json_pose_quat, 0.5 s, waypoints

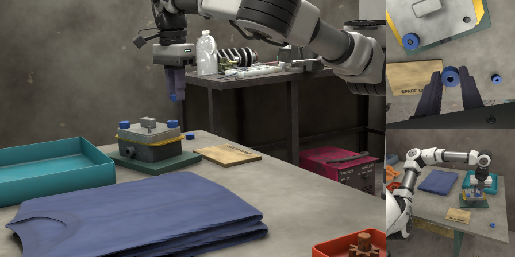R 671 -134 148, 1 0 -100, 55 -83 1, 24. Base. Camera 696 1056 328, -5 -97 -22, -100 6 -6
{"arm": {"position": [0.671, -0.134, 0.148], "rotation": [0.002, 0.957, 0.289, 0.004], "gripper": 0.024}, "base": [0.000, 0.000, 0.000]}

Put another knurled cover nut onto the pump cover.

{"arm": {"position": [0.711, -0.061, 0.147], "rotation": [0.003, 0.745, 0.667, 0.003], "gripper": 0.000}}
